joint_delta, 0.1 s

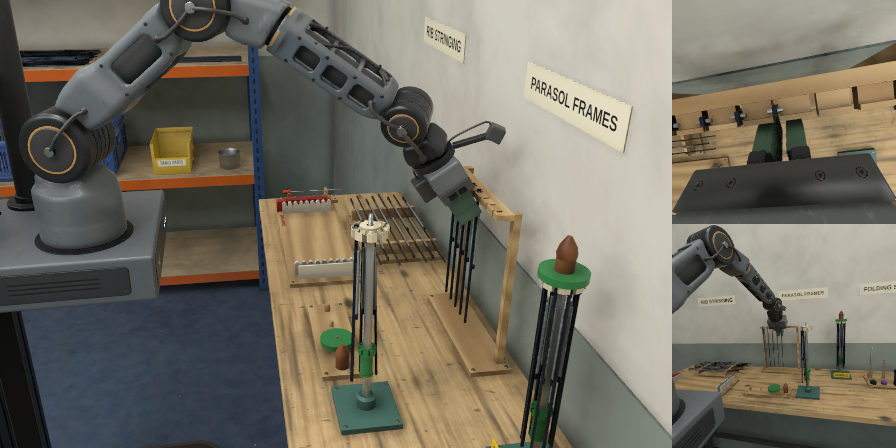R joints 16 41 82 18 25 151, 677 -152 244, 55 -3 -83, -3 -100 1, 9. Torso joints 523. Camera 296 -1070 654, 17 90 -41, 98 -18 0

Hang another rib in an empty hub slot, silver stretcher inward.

R500500500500500500491
